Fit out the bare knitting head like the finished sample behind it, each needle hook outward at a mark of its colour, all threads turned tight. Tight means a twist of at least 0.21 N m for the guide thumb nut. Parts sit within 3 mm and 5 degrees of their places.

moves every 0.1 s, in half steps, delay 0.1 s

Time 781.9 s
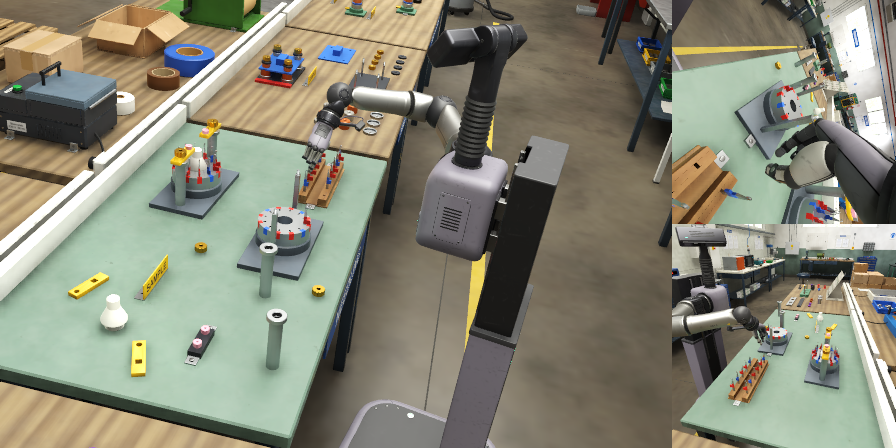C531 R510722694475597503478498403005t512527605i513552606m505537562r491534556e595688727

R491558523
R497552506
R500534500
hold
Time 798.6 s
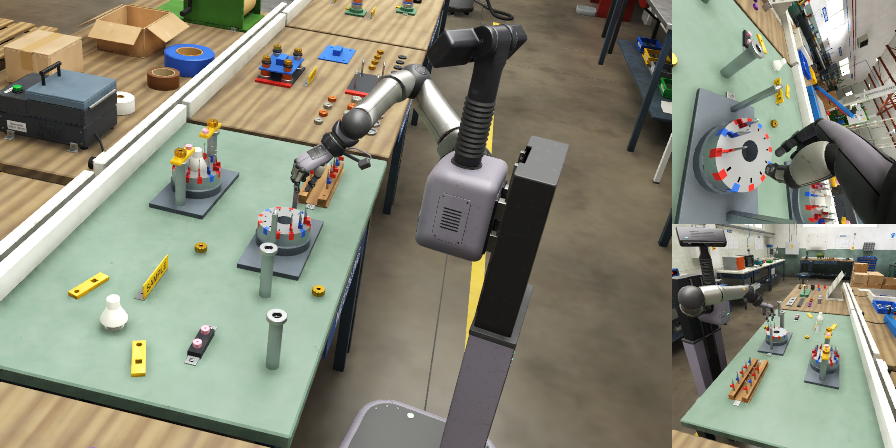C531 R507713646482597515415492447006t513526605i513552605m506537562r491534555e571663713

R535510619504466498500e616560557
R529510620504464498500e608560542
R522510623504464498500e593556529
R516510625506464499500e574552518
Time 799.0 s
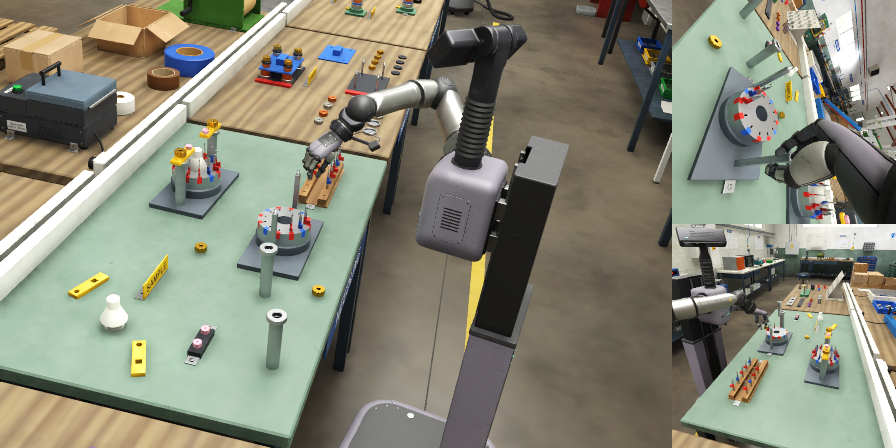C531 R513714668480597512429494430006t513526605i513552605m506537562r491534555e593674725

R510508624506464499500
R502508623506464499500
R496508622506464501500
R492512624504466500500
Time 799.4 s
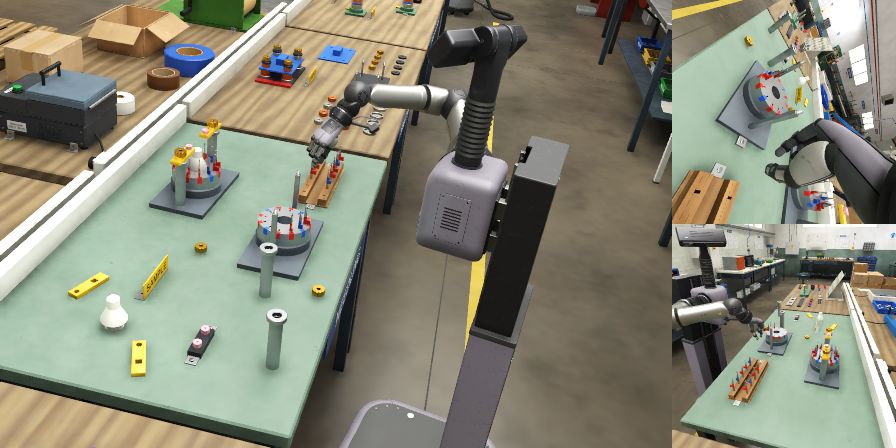C531 R514716691478597510446496416006t513526605i513552605m506537562r491534555e604682727

R490516622504468500500
R489528615506464501500
R490542604506462501500
R492556572506466501500
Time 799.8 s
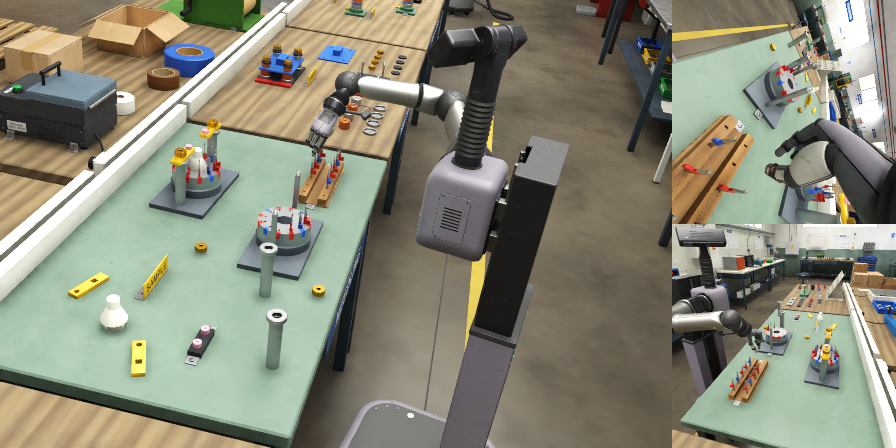C531 R513720713476597507465498406006t513526605i513552605m506537562r491534555e602683728

R496564538504474500500
R499560512
R500552502502494500500
R500532498
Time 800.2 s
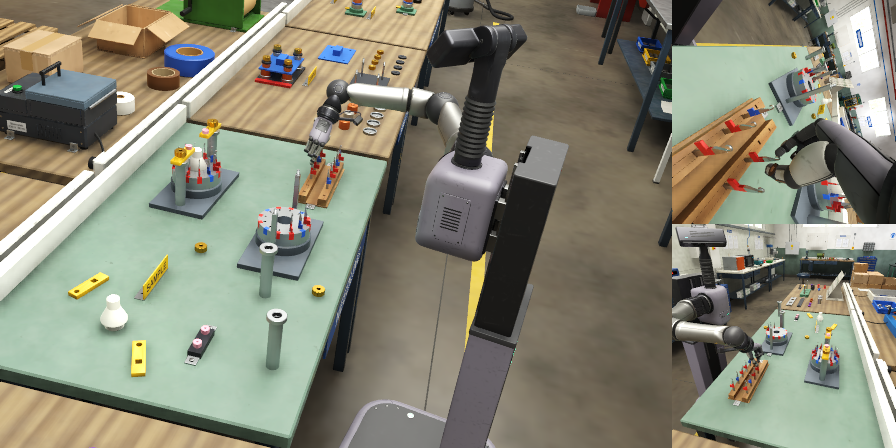C531 R512730721475597505479499402006t513526605i513552605m506537562r491534555e597685727

hold
R500502496
hold
hold
